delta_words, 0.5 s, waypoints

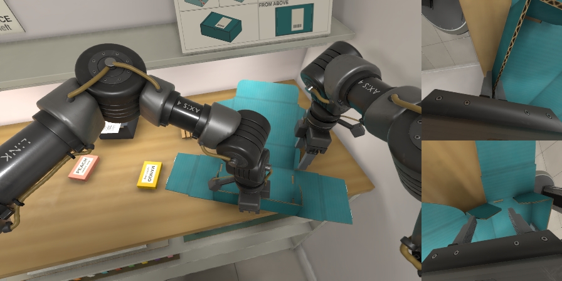R 248 520 354, -7 99 -9, -17 -10 -98, 70. L 105 584 236, 17 98 -4, 20 0 98, 2. Base. Camera 1471, -1 79 62, 100 2 0

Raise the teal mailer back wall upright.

R left 10 down 16 near 64 tipaway 4 tipright 1 close 1 L down 8 away 2 ccw 1 close 2 B500500500
